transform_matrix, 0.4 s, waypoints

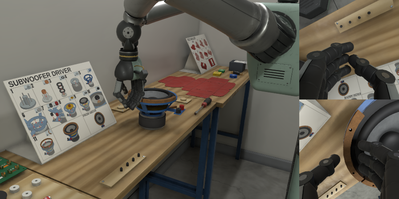R 590 75 1025, -2 -3 -100, -66 -75 4, 30, tips 0 -25 145, 23 23 147, 0 23 146, -23 23 147. L 465 299 1054, -1 1 -100, 50 86 0, 0, tips 0 7 144, 23 -2 145, 0 -7 148, -23 -2 145. Base. Camera -15 1076 1380, 43 -84 -32, -88 -47 3
right matrix: 0.754 -0.656 -0.022 0.590 -0.656 -0.754 -0.033 0.075 0.005 0.039 -0.999 1.025; gripper: 0.030; thumb: 0.000 -0.025 0.145; index: 0.023 0.023 0.147; middle: 0.000 0.023 0.146; ring: -0.023 0.023 0.147
left matrix: -0.864 0.504 -0.010 0.465 0.504 0.864 0.011 0.299 0.015 0.005 -1.000 1.054; gripper: 0.000; thumb: 0.000 0.007 0.144; index: 0.023 -0.002 0.145; middle: 0.000 -0.007 0.148; ring: -0.023 -0.002 0.145
base: 0.000 0.000 0.000

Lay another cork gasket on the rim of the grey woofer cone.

right matrix: 0.673 -0.739 -0.020 0.583 -0.740 -0.673 -0.027 0.026 0.007 0.033 -0.999 1.064; index: 0.023 0.023 0.146; middle: 0.000 0.024 0.146; ring: -0.023 0.024 0.147
left matrix: -0.863 0.504 -0.010 0.465 0.504 0.863 0.012 0.299 0.015 0.005 -1.000 1.054; thumb: 0.000 0.007 0.143; index: 0.023 -0.003 0.146; middle: 0.000 -0.003 0.146; ring: -0.023 -0.002 0.146
